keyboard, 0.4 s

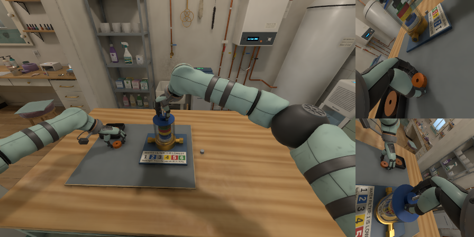R -59 311 441, 0 100 0, -69 0 72, 28, tips 13 19 104, 18 60 105, 3 59 105. L -287 466 437, 0 100 0, -84 0 -55, 39, tips 13 -14 104, 18 -66 106, 4 -65 105. Base. Head 1 28. Camera 487, 0 59 81, 100 0 0

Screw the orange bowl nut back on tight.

R> z8 thumb 0 -8 1 index 0 7 1 middle 0 6 1 L> x22 thumb 1 -10 -2 index 0 5 -2 middle 0 0 -1
